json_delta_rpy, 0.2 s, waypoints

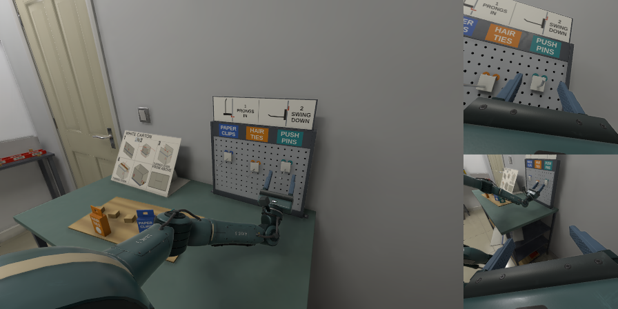R 388 -293 250, 44 85 -28, 89 -38 26, 110. L 688 306 210, 78 20 60, 24 -97 1, 71. Base. Head 39 21. Camera 101 59 529, 72 59 -36, 64 -77 0

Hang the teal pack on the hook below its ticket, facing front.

{"right": {"position": {"x": -0.1, "y": 0.1, "z": 0.1}}, "left": {"position": {"x": -25.5, "y": -5.9, "z": 0.9}, "rotation": {"roll": -0.7, "pitch": 2.4, "yaw": 0.0}}}
